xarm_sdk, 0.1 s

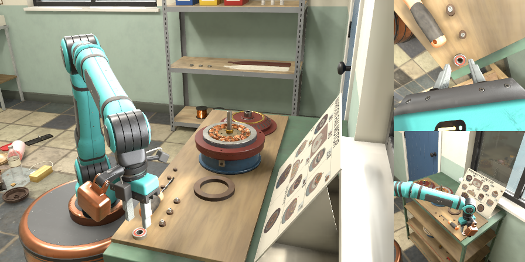R 521 -628 61, 0 0 -100, 92 -38 0, 42. Base. Camera 832 -1323 620, -21 89 -41, 98 21 -4
arm.set_servo_cartesian([521.0, -627.5, 60.9, 179.8, 0.1, 67.5])
arm.set_gripper_position(327)
base.move(0.0, 0.0, 0.0)

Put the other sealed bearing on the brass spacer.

arm.set_servo_cartesian([521.3, -629.2, 44.3, 179.9, 0.1, 67.5])
base.move(-0.1, 0.1, 0.0)
